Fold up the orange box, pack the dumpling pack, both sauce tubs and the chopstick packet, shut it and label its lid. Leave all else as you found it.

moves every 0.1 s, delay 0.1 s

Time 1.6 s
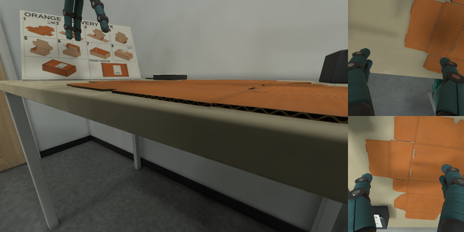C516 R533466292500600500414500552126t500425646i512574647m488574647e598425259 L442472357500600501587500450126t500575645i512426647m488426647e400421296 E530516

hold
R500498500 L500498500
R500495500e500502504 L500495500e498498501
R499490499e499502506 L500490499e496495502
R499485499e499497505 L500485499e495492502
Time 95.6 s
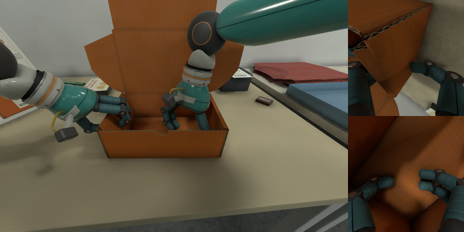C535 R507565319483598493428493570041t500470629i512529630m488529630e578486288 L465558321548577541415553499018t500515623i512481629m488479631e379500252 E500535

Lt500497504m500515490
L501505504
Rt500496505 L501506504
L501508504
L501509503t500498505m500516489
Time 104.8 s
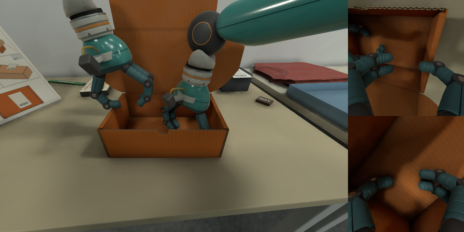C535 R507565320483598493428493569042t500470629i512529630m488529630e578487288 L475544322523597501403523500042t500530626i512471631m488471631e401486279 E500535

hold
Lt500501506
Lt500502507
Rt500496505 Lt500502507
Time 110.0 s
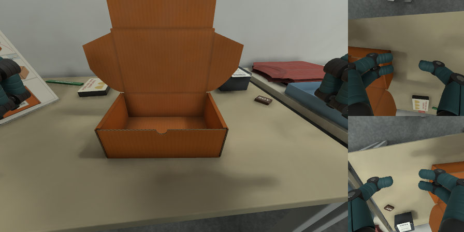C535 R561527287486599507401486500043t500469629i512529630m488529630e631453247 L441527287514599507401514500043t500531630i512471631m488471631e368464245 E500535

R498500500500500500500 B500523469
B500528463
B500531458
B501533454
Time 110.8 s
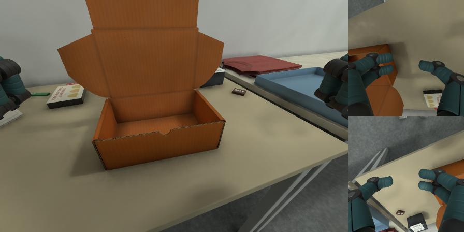C535 R561527287486599507401486500043t500469629i512529630m488529630e633453249 L441527287514599507401514501043t500531630i512471631m488471631e369464243 E500535

B501531457
B500527462
B500523469
B500518475
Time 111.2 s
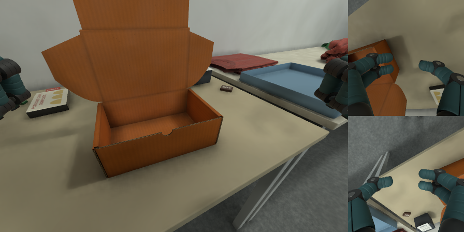C535 R561527287486599507401486500043t500469629i512529630m488529630e633453248 L441527287514599507401514501043t500531630i512471631m488471631e369464244 E500535

B500512482
B500507491
B499504495
B497505491
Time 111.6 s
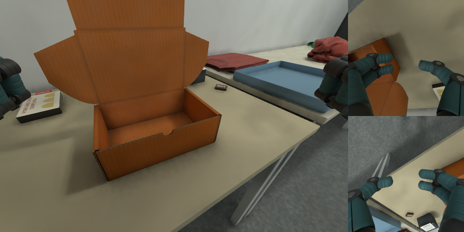C535 R561527287486599507401486500043t500469629i512529630m488529630e632453246 L441527287514599507401514501043t500531630i512471631m488471631e368464246 E500535

B494511480
B491519470
B489526460
B487530453
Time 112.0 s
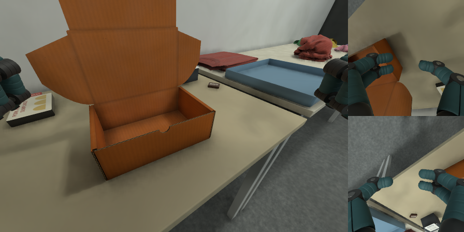C535 R561528287486599507401486500043t500469629i512529630m488529630e632453249 L441527287514599507401514501043t500531630i512471631m488471631e368464244 E500535

B486533447
B485535445
B485535444
B485535444
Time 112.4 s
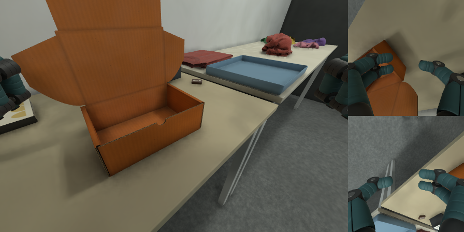C535 R561528287486599507401486500043t500469629i512529630m488529630e632453250 L441527287514599507401514501043t500531630i512471631m488471631e369464244 E500535

B486533446
B487530452
B489526459
B491521467
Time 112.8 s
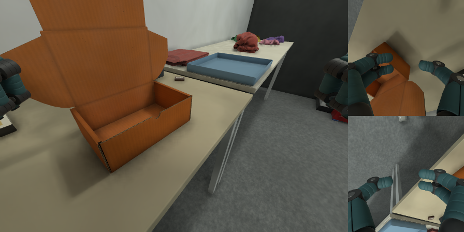C535 R561527287486599507401486500043t500469629i512529630m488529630e633453249 L441527287514599507401514501043t500531630i512471631m488471631e369464245 E500535

B493514476
B496508487
hold
hold
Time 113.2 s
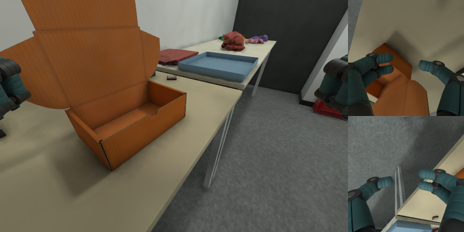C535 R561527287486599507401486500043t500469629i512529630m488529630e632453247 L441527287514599507401514501043t500531630i512471631m488471631e368464246 E500535

hold
hold
hold
hold
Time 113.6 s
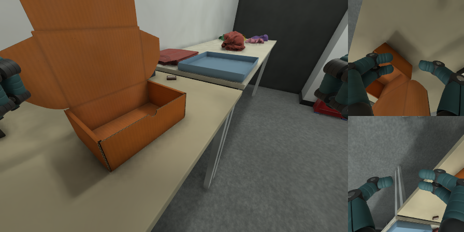C535 R561527287486599507401486500043t500469629i512529630m488529630e632453246 L441527287514599507401514501043t500531630i512471631m488471631e368464246 E500535

Lt500508505i500492505m500492505
Lt500529509i500470511m500469511
Lt500551505i500444506m500443506
Lt500558495i500441496m500440496
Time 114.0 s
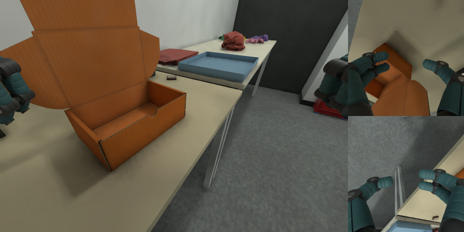C535 R561527287486599507401486500043t500469629i512529630m488529630e632453246 L441527287514599507401514501075t500546637i512454640m488454640e368464246 E500535

Lt500544489i500454487m500454487
Li500476488
Lt500512492
Lm500497497
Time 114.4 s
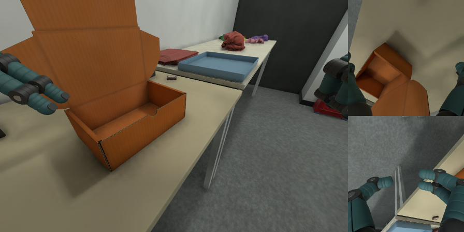C535 R561527287486599507401486500043t500469629i512529630m488529630e632453246 L441527287514599507401514501126t500598629i512400630m488400630e368464246 E500535

L498500501t500499501i500504502m500503501
L486504505500504501500t500496504i500506504m500505503
L470508510500508502500m500506503
L454511516501512503500t500495504i500504502m500505502
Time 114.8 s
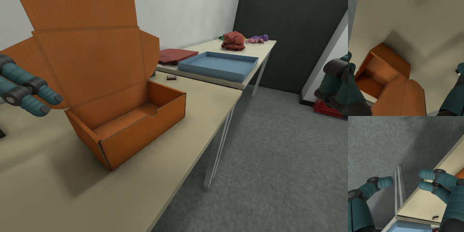C535 R561527287486599507401486500043t500469629i512529630m488529630e632453246 L437528289513599506401513505126t500599629i512403632m488403632e367463244 E500535

L443513522502514504500t500497502m500502502
L438515525502515504500t500492505i500507504m500505503
L437515526501515504500t500499501i500501501m500502501
L437514527502515504500t500495503i500504502m500506503
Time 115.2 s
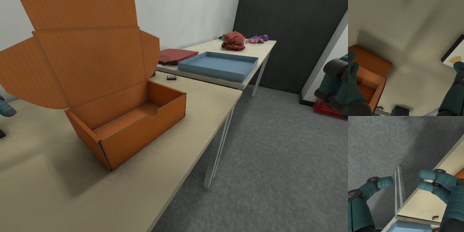C535 R561527287486599507401486500043t500469629i512529630m488529630e632453246 L412534298509599506403508525126t500593633i512408635m488408635e364460236 E500535

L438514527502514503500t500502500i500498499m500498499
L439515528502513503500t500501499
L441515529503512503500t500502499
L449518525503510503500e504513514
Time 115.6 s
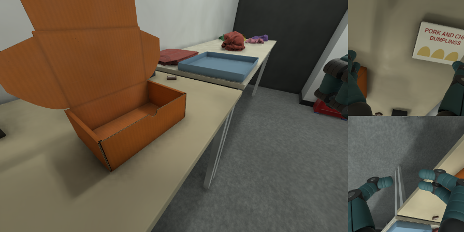C535 R561527287486599507401486500043t500469629i512529630m488529630e632453246 L385541310507600506410504544126t500593633i512407635m488408635e364463235 E500535

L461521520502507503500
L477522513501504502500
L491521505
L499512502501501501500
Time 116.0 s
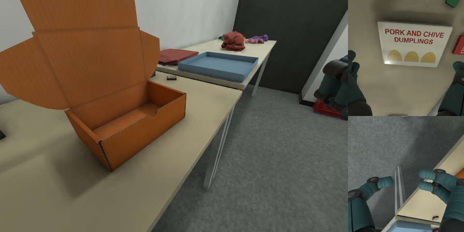C535 R561528287486599507401486500043t500469629i512529630m488529630e632454246 L370550317505600507414501552126t500594633i512407635m488407635e366469241 E500535

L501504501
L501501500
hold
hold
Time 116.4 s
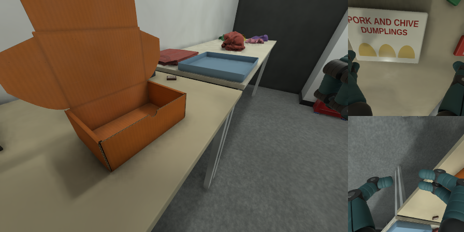C535 R561528287486599507401486500043t500469629i512529630m488529630e632454246 L370552317504600508415500552126t500594633i512407635m488407635e366471241 E500535

hold
L506499487
L512499474500501500500
L514499468
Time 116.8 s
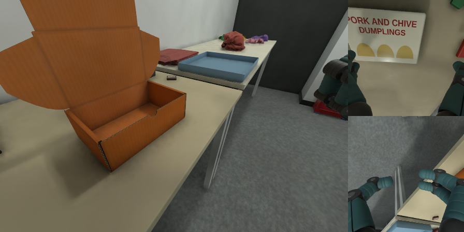C535 R561528287486599507401486500043t500469629i512529630m488529630e632454246 L372552313504600507415500552126t500594633i512407635m488407635e365470239 E500535

L513500470
L508501482
L503501494
L501500500499501499500
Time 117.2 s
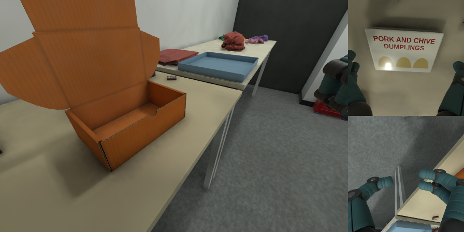C535 R561528287486599507401486500043t500469629i512529630m488529630e632454246 L376552303504600508415499553126t500594633i512407634m488407635e363464231 E500535

hold
hold
L500506500500501500500
L501513500500503500500
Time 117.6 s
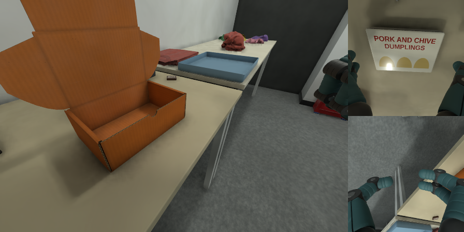C535 R561528287486599507401486500043t500469629i512529630m488529630e632454246 L376552303505600507416500554126t500594633i512407634m488407635e363464231 E500535

L501518499500503500500
L500519499500502500500
L500518500
L500513500
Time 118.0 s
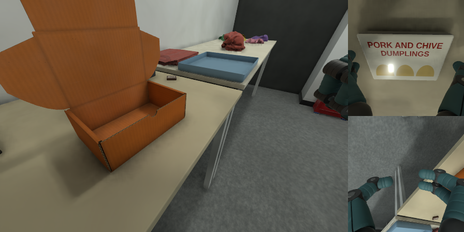C535 R561528287486599507401486500043t500469629i512529630m488529630e632454246 L376560303505600507418501557126t500594633i512407634m488407635e363468233 E500535

L500507500
hold
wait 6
Lt500495504i500504503m500504503
hold
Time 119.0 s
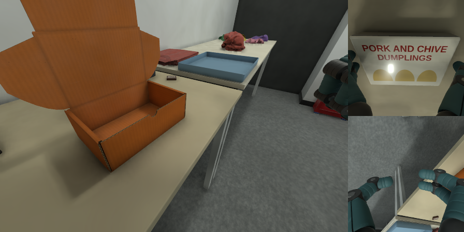C535 R561528287486599507401486500043t500469629i512529630m488529630e632454246 L376562303505600507418500557126t500594633i512407634m488407635e363470233 E500535

Lt500495504m500503502
Lt500495504i500507505m500507505
Lt500495504i500507505m500507505
Lt500495503i500507504m500507504
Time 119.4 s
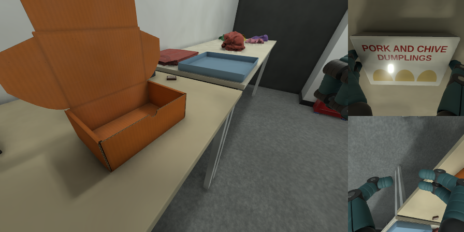C535 R561528287486599507401486500043t500469629i512529630m488529630e632454246 L376562303505600507418500557126t500588637i512411638m488411638e363470233 E500535

Lt500494504i500501500m500507504
Lt500496502i500504502m500503502
Lt500493503i500507503m500505502
Lt500489505i500511505m500509504
Lt500488505i500511505m500510504
hold
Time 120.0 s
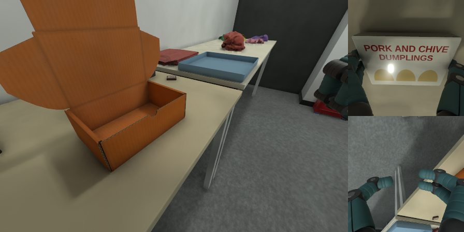C535 R561528287486599507401486500043t500469629i512529630m488529630e632454246 L376562303505600507418501557126t500583640i512416640m488417641e363470233 E500535

hold
L500495500
L500488500
L503478499501499501500
L509472495501496500500
L520473489500488500500
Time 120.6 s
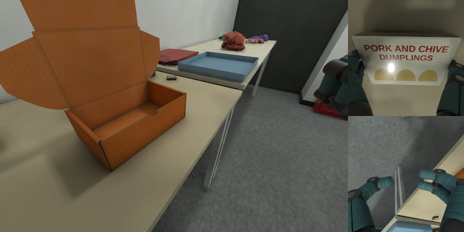C535 R561528287486599507401486500043t500469629i512529630m488529630e632454246 L377557303505600507417500556126t500583640i512416640m488417641e363467232 E500535

L534478481499481500500
L547483476499475500500
L556485474500471500500
L561484477500470500500
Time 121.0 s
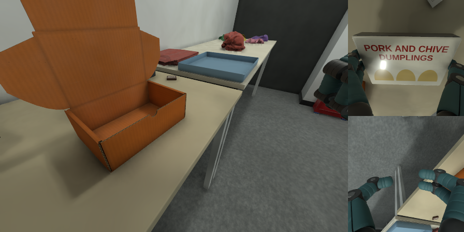C535 R561528287486599507401486500043t500469629i512529630m488529630e632454246 L390548296502600508406499533126t500583640i512416641m488417641e362459228 E500535

L562482481499470499500e503507516
L563481488499471499500
L562481495499473499500
L563481505499474500500
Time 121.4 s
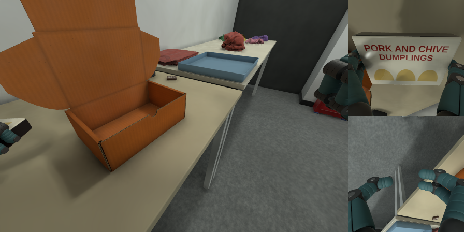C535 R561528287486599507401486500043t500469629i512529630m488529630e632454246 L417540288499600509400499490126t500583640i512416641m488417641e364462235 E500535

L562482514500474500500
L559486524500476500500
L556489532500478499500
L552493540500480499500
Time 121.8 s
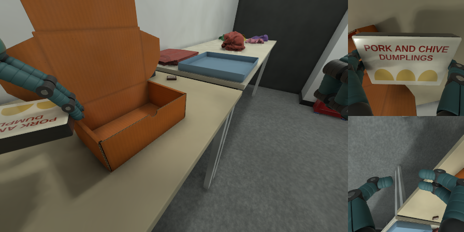C535 R561528287486599507401486500043t500469629i512529630m488529630e632454246 L444533293495600508411499454126t500583640i512416641m488417641e378476260 E500535

L547498546500482499500
L542502552500485500500
L537505553500487500500e549501530
L529506547501489499500
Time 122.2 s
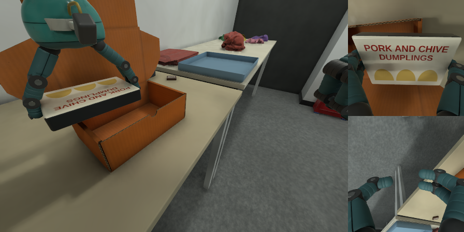C535 R561528287486599507401486500043t500469629i512529630m488529630e632454246 L465532313494600506427499432126t500583640i512416641m488417641e400482279 E500535

L520506537501492499500
L509503520
L502501507
L499500501501500500500
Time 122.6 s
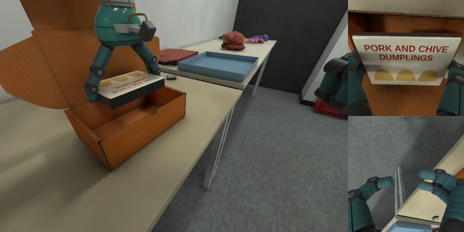C535 R561527287486599507401486500043t500469629i512529630m488529630e632453246 L474534328493600505436499423126t500583640i512416640m488417641e415481286 E500535

hold
hold
Le497490501
Le497479502
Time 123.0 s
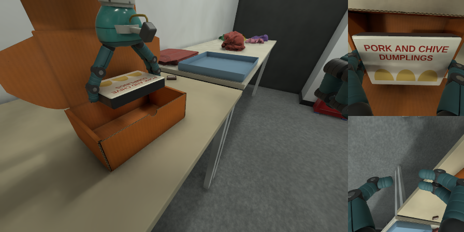C535 R561527287486599507401486500043t500469629i512529630m488529630e632453246 L474534328493600505436500423126t500583640i512416641m488417641e415481286 E500535

Le498475502
Le499475502
Le500476502
Le500482502
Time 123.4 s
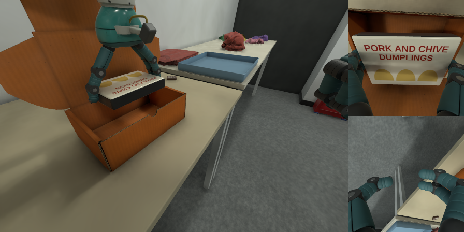C535 R561528287486599507401486500043t500469629i512529630m488529630e632454246 L474534329493600506436500423126t500583640i512416641m488417641e414472287 E500535

Lt500490505i500511505
L500500499
hold
hold
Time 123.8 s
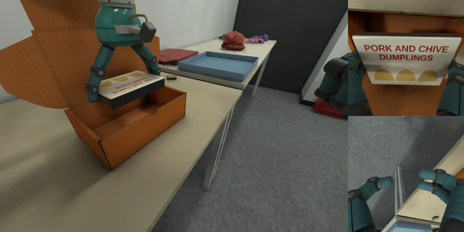C535 R561527287486599507401486500043t500469629i512529630m488529630e632453246 L474533328493600506436500423126t500584640i512417641m488418641e414467288 E500535

hold
Le501494500
Le503484500
Le504477501
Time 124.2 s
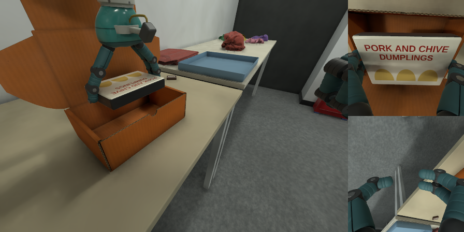C535 R561527287486599507401486500043t500469629i512529630m488529630e632453246 L474534328493600506436500423126t500584640i512417641m488418641e414466287 E500535

Le505476501
Le506477501
L501498500e508475499
Le508480499
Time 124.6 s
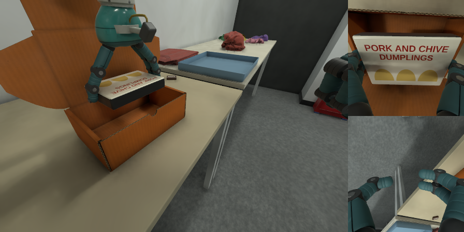C535 R561527287486599507401486500043t500469629i512529630m488529630e632453246 L474534329493600506436500423126t500584640i512417641m488418641e416456288 E500535

L500499500
hold
hold
hold
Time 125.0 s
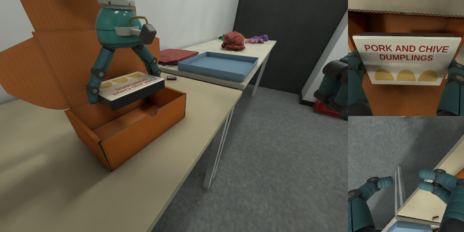C535 R561528287486599507401486500043t500469629i512529630m488529630e632454246 L474534328493600506436500424126t500584640i512417641m488418641e418452287 E500535

hold
L501508498
L501518498500499500500
L501528498
L500534499e506517504
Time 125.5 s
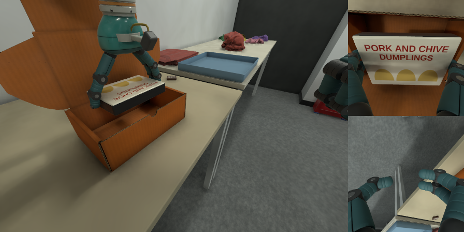C535 R561528287486599507401486500043t500469629i512529630m488529630e632454246 L474538328493600506436500423126t500584640i512417641m488418641e418454288 E500535

L500536500e507518504
L501534500e506520503
L500530500e505518502
L500524500e504514502
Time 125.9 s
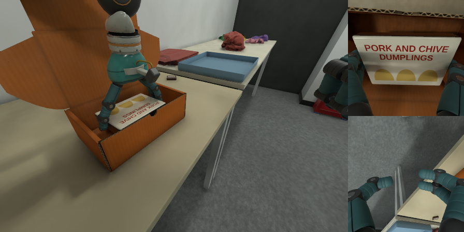C535 R561528287486599507401486500043t500469629i512529630m488529630e632453246 L474553328493600506436500423126t500584640i512417641m488418641e421462289 E500535

L500516500e503510501
L500510499e502506500
hold
hold
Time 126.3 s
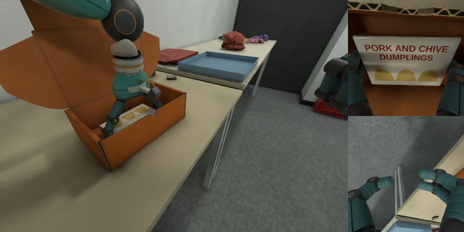C535 R561527287486599507401486500043t500469629i512529630m488529630e632453246 L474561328493600506436500423126t500584640i512417641m488418641e422467290 E500535

L500501500
hold
Lt500492504i500507504m500505503
Lt500497501i500502501m500502501
Lt500501500i500499500m500499500
Lt500502499i500498499m500498499
Lt500503498i500497498m500497498
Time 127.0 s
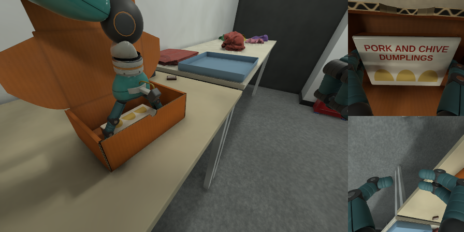C535 R561528287486599507401486500043t500469629i512529630m488529630e632454246 L474561328494600506436501423126t500586639i512415640m488416641e422467290 E500535

Lt500503497i500497497m500497497
Lt500503497
Lm500497497
Lt500502499
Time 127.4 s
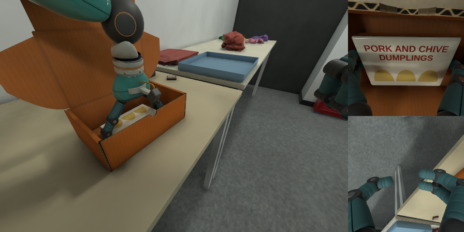C535 R561528287486599507401486500043t500469629i512529630m488529630e632454246 L474561328493600506436500423126t500589636i512412638m488413638e422467290 E500535

L500499500m500498499
L500497500i500499500
L500489500
L500479500
L501465499
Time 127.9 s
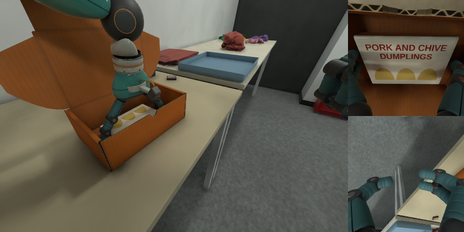C535 R561528287486599507401486500043t500469629i512529630m488529630e632454246 L474559328493600506436500423126t500590636i512411637m488411637e422466290 E500535

L502456498
L502456498e495473497
L501464498e497477497
L501480499
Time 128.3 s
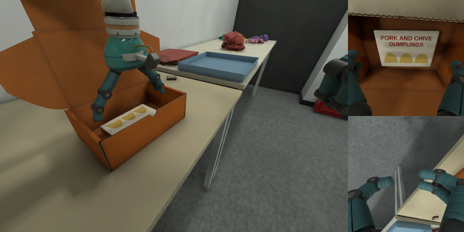C535 R561528287486599507401486500043t500469629i512529630m488529630e632453246 L475542327493600506436500423126t500590636i512411637m488411637e419456289 E500535

hold
hold
hold
L490491491t500496503i500506504m500504503
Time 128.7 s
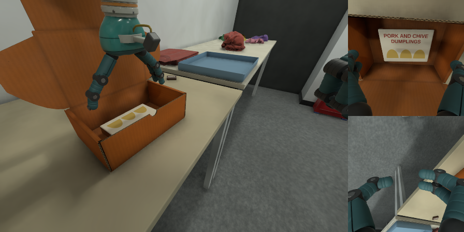C535 R561527287486599507401486500043t500469629i512529630m488529630e632453246 L475537327493600506436500423126t500590636i512411637m488411637e419453288 E500535

L479481480t500488508i500513508m500512508
L468471470501499501500t500488508i500513508m500512508
L461466463t500488507i500512506m500512507
L459464461500499502500t500489504i500511504m500512504e456472466
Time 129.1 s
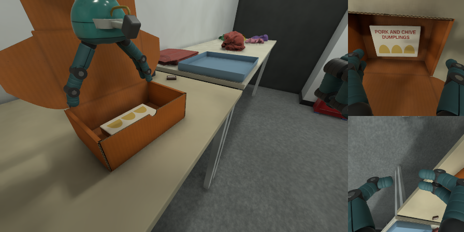C535 R561527287486599507401486500043t500469629i512529630m488529630e632453246 L467529319493600507437500423126t500582642i512420643m488419643e409447283 E500535

L457465461500498502500t500491502i500511502m500512502e458473461
L455465463501498502500t500493501i500513501m500511501
L453467465501498503500i500512500m500512500
L449470469501498503500t500496500i500511500m500512500
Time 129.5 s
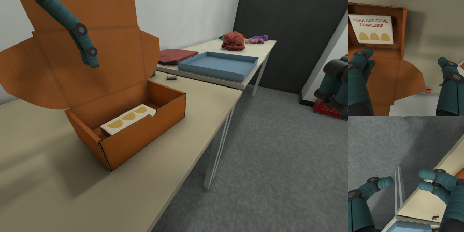C535 R561528287486599507401486500043t500469629i512529630m488529630e632453246 L449514303491599508438501421120t500570646i512434647m488433647e389436266 E500535

L445476475501497503500t500491500i500511500m500511500
L442486486502496504500t500490500i500512500m500512500
L440496497502496505500t500490500i500512500m500512500
L440508510502497504500t500492500i500510500m500511500
